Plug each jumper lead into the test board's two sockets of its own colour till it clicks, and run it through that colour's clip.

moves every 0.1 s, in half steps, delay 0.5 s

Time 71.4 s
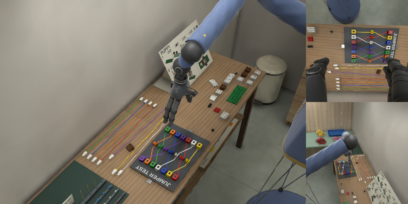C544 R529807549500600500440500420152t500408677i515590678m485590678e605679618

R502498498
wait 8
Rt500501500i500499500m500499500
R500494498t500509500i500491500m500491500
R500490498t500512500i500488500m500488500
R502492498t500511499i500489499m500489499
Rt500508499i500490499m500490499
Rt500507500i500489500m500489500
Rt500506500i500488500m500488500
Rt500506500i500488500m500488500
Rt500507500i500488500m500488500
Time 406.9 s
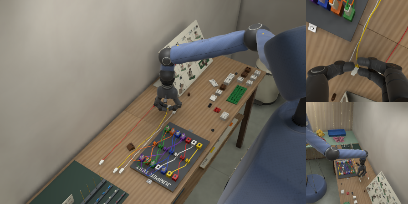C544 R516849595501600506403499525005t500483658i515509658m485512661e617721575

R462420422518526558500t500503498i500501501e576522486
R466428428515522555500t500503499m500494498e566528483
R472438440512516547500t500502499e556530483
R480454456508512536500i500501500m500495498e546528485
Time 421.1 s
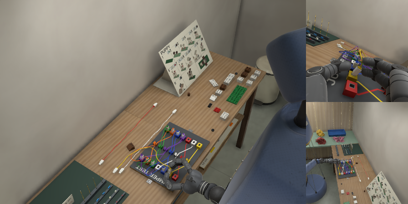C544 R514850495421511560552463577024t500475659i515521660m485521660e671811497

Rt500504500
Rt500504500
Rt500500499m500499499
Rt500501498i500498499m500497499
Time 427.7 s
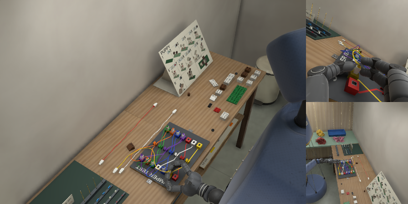C544 R514853494421511561549452573014t500481658i515518660m485517661e670813495

Rt500500499m500499499
Rt500501500
R502496496t500500499i500501500m500500499
R510482491m500501499e518494493
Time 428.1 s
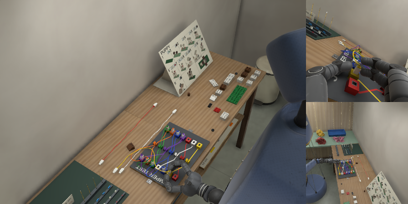C544 R514852494422511561549452572020t500476659i515519660m485519660e670813495

R519466487e537492481
R518444484t500501500m500501500e536490488
R505426485501496498500m500500501e514484522
R472422483507482490500m500500501e497470566
R444428484512466483500e488454597
R426436480518454484500t500501500e484438615
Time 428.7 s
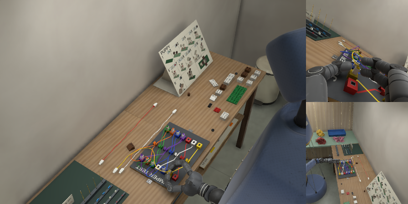C544 R516849493422511561549451572020t500477658i515519660m485520659e673812493

R420440478524448486500e477426626
R422450483528448486500
R430462491531452483500
R434470495534454482500
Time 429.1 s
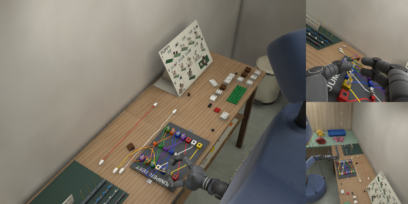C544 R511833489415515551536445576020t500478658i515519660m485520660e673807503

R442478503535456480500
R449488510534458478500
R455496517535460476500e458408591
R456500520537460475500e451410586
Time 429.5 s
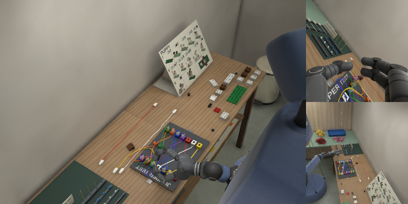C544 R494823485404518523503428570019t500478658i515519660m485520660e666794526

R457502523538458478500e446414577
R455502522538454479500
R457504523538454479500
R461514524542456475500
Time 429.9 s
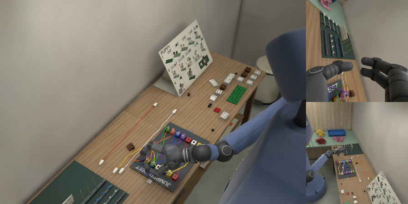C544 R483820486404529501475415546019t500479658i515519660m485520660e657778544

R463522525546458470500
R464528526548460466500e387432544
R471538526552464462500e366434535
R475546526556468457500e343438523
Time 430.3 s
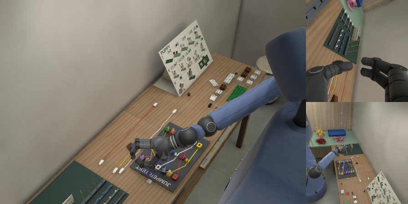C544 R474822490412544482454412509019t500479658i515520660m485520660e645763558

R479548523555470454500e329440510
R479544523552468453500
R479544523547468453500
R480546522541468452500
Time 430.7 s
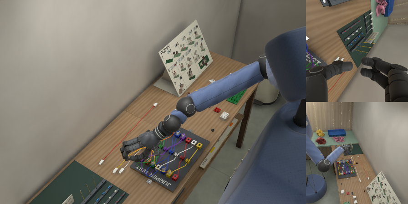C544 R467829495430569480440429464019t500479658i515520660m485520660e622751566

R480550520538470453500
R485552515530476461500e361478449
R492554508517488477500e420500463
R497540501
